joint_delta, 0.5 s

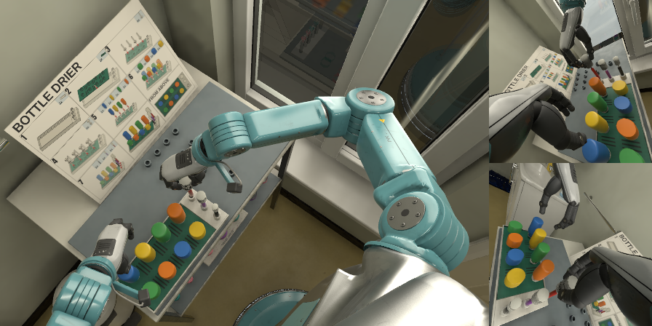R joints 46 50 -46 117 54 -68 14, 475 -183 154, 0 0 -100, 79 61 0, 19, tips 15 28 124, 21 61 126, 4 63 125. L joints 92 27 -101 101 65 -44 30, 490 3 162, 0 -1 -100, -59 81 -1, 47, tips 15 -16 124, 21 -78 125, 4 -78 126. Torso joints 318. Base. Camera 216 -3 1035, 18 -31 -93, -85 -53 1

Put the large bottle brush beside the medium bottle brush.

R495495496490493509496485t501505499i500496499m500498499 L500500500500500500500501t500500500i500500500m500500500
